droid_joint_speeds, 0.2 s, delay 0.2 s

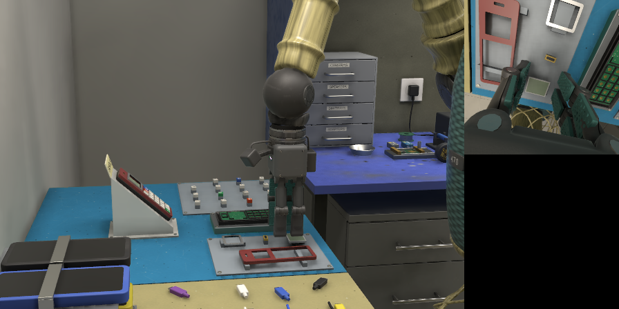R joints 150 -8 31 123 -18 -29 47, 539 57 42, 0 0 -100, 0 -100 0, 46. Torso joints 523. Camera 754 1124 440, -11 -96 -25, -99 11 0

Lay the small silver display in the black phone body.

[-0.04, -0.04, -0.01, 0.00, -0.01, 0.06, -0.01, 0.59, 0.000]
